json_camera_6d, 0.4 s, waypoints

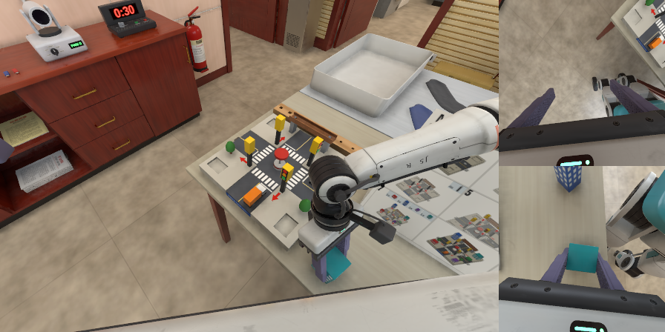R 187 228 472, 22 80 56, -82 46 -34, 56. L -366 -12 236, 0 60 80, 99 -10 8, 128. Base. Camera 1345, 0 -60 -80
{"right": {"position": [0.187, 0.228, 0.472], "rotation": [0.531, 0.381, -0.757, -0.819, 0.460, -0.343], "gripper": 0.056}, "left": {"position": [-0.366, -0.012, 0.236], "rotation": [-0.129, -0.791, 0.598, 0.992, -0.103, 0.078], "gripper": 0.128}, "base": [0.000, 0.000, 0.000]}

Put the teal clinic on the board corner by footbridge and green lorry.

{"right": {"position": [0.193, 0.188, 0.444], "rotation": [0.593, 0.339, -0.730, -0.768, 0.510, -0.387], "gripper": 0.052}, "left": {"position": [-0.366, -0.012, 0.236], "rotation": [-0.129, -0.791, 0.598, 0.992, -0.103, 0.078], "gripper": 0.128}, "base": [0.000, 0.000, 0.000]}
